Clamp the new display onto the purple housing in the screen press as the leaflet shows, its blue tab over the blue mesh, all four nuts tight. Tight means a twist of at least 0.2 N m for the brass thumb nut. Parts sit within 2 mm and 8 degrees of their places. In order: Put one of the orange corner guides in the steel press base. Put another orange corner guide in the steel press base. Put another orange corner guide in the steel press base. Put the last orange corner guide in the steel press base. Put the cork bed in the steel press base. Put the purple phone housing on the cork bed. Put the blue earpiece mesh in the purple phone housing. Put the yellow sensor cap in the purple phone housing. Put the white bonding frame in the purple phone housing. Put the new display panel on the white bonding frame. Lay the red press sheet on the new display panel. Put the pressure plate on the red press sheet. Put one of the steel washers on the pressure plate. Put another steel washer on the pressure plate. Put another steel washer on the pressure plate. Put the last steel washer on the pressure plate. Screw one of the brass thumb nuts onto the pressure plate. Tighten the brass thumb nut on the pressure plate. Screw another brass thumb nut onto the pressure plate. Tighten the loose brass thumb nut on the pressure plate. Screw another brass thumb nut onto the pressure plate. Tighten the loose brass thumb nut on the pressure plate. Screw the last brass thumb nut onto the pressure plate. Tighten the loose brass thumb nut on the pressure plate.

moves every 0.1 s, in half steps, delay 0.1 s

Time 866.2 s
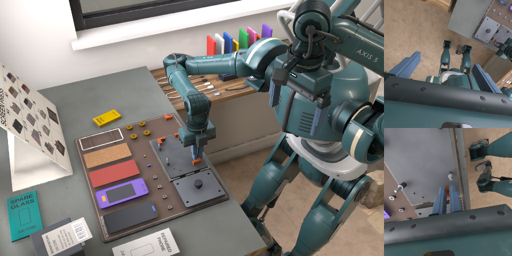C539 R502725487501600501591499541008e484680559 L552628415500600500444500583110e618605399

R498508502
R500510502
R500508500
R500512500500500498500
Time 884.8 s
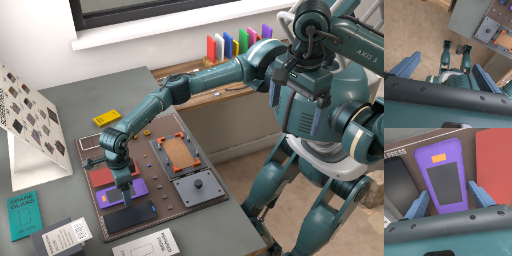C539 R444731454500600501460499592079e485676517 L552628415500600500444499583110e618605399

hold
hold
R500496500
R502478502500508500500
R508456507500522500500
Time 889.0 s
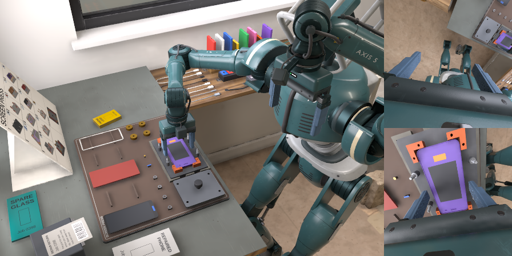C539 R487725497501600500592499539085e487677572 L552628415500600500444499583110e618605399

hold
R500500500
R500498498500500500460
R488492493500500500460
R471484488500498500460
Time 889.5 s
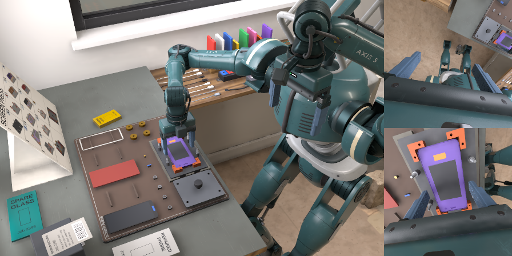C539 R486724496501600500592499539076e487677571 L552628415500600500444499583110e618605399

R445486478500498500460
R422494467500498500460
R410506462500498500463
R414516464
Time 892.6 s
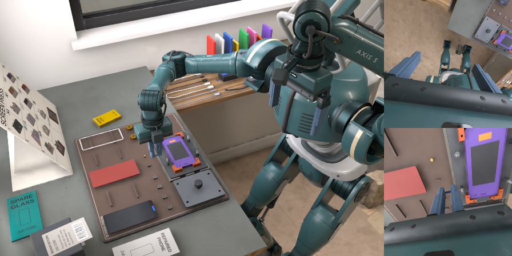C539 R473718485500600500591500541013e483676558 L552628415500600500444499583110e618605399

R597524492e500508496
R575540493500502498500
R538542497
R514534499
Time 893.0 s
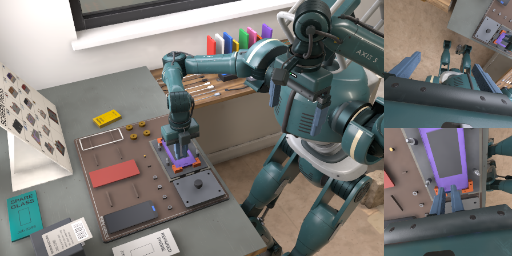C539 R491723483500600500592500540013e483679558 L553628415500600500444499583110e618605399

hold
R500504500
hold
hold
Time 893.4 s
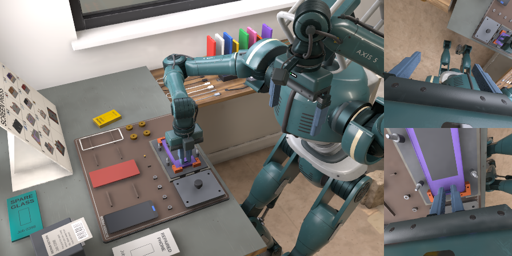C539 R492726483501600500592499540013e483680558 L552628415500600500444500583110e618605399

hold
R500504498500502500500
R500506498
R500508500
R500506500
hold
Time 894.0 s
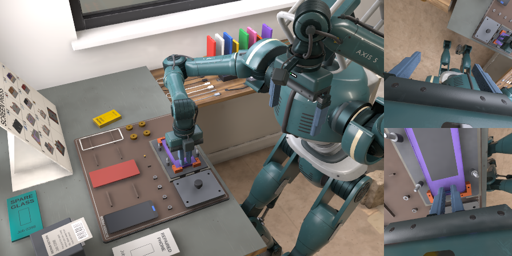C539 R492727483501600500592499539013e483680558 L552628415500600500444499583110e618605399

hold
R500500500500500500510
R500500500500500500505
hold
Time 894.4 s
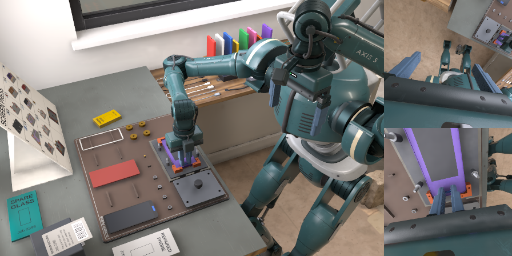C539 R492727483501600500592499539020e483680558 L552628415500600500444499583110e618605399

hold
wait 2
R500490500
R500482500
R500486500
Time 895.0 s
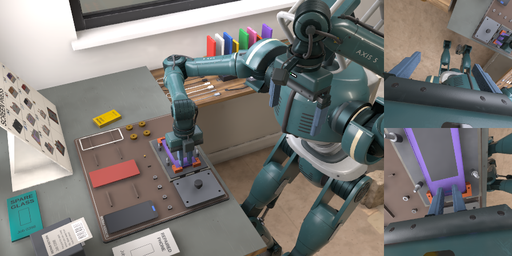C539 R492726483501600500592499539018e483680558 L552628415500600500444499583110e618605399

hold
hold
R490484505500500500495
R475470510
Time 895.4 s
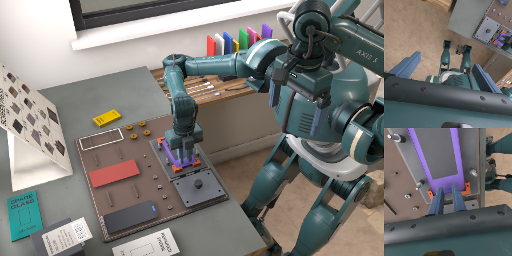C539 R492725483501600500592499539018e483679558 L552628415500600500444499583110e618605399

R444470522
R416478534
R403490540502498500500
R401502540
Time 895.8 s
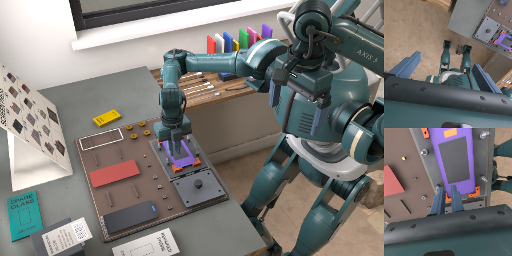C539 R478719489501600500592499539013e484676564 L552628415500600500444499583110e618605399

R403518538
R411532536
R442540524
R473538512
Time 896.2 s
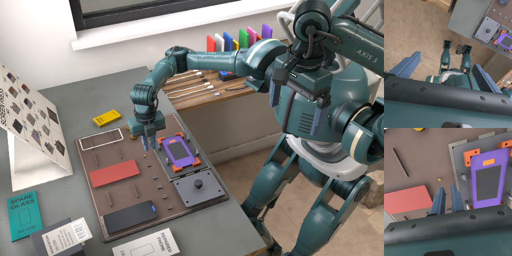C539 R458724497501600501592499540013e485677566 L552628415500600500444499583110e618605399

R492524503
R498508500
hold
hold
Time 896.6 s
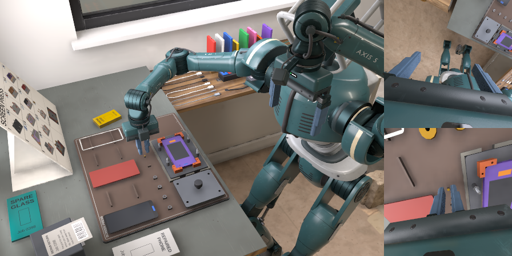C539 R456728497501600501592499540013e485678566 L552628415500600500444499583110e618605399

hold
R500506500
R500514500
R500518500
R500514498
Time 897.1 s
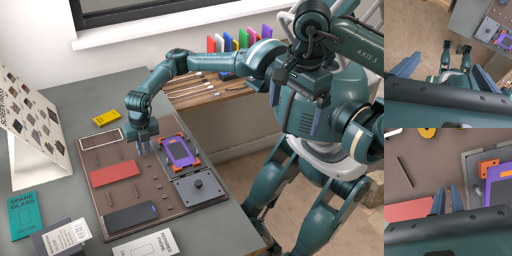C539 R456730497501600501592499540013e486679566 L552628415500600500444499583110e618605399

R500508498
R500504500
hold
hold
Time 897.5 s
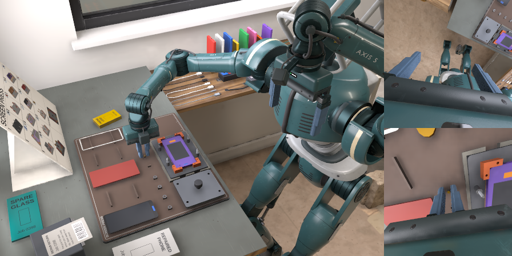C539 R456731497501600501592499540013e486679566 L552628415500600500444499583110e618605399

R500500500500500500487
hold
hold
R500496500
R502476500
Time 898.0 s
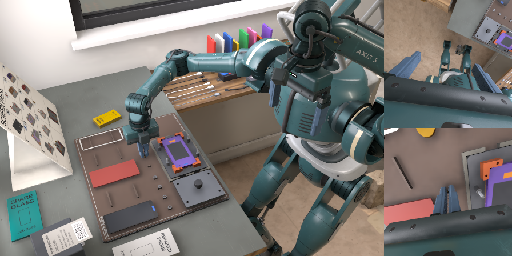C539 R456731497501600501592499540005e486679566 L552628415500600500444499583110e618605399

R508448497
R533412482
R562414470
R587442456
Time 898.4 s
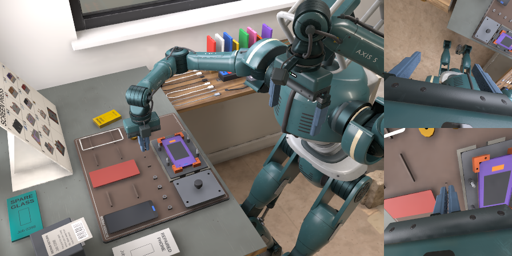C539 R461719495500600500592500540005e484675565 L553627415500600500444500583110e618605399

R604478447e490494469
R604520447e491506461
R589552454
R556562472
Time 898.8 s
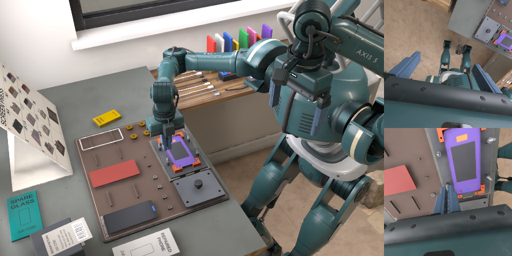C539 R483717484500600501592500540005e483676557 L553628415500600500444499583110e618605399

R523552489
R504532498
hold
hold
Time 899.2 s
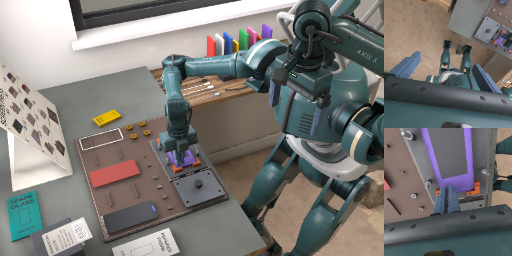C539 R488726482501600501592499540005e483679556 L552628415500600500444500583110e618605399

hold
R500500500
R500502500
hold
R500504500
hold
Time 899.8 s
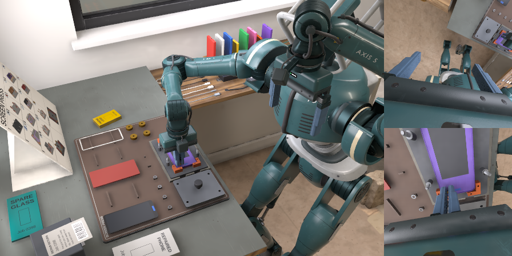C539 R488726482501600501592499540005e483680556 L552628415500600500444499583110e618605399

hold
hold
R500500500500500500510
R500500500500500500505
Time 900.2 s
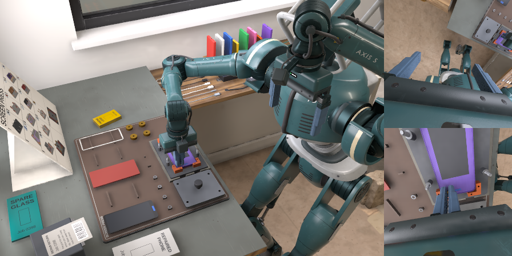C539 R487727482501600501592499540009e483680556 L552628415500600500444499583110e618605399

hold
hold
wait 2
R500490500
R500482500
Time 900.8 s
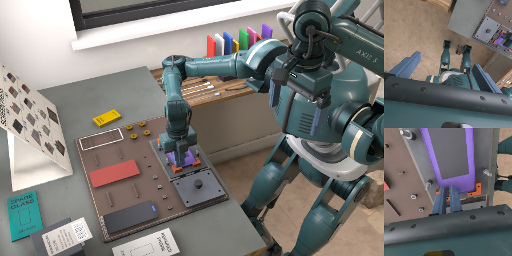C539 R488727482501600501592499540009e483679556 L552628415500600500444499583110e618605399

R500486498
hold
hold
hold
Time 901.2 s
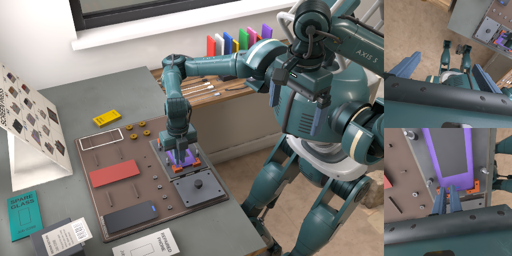C539 R487724481501600501592499540009e483679556 L552628415500600500444499583110e618605399

R500476500500500500540
R494456506500504500540
R456466523500526500540
R413488544500552500540
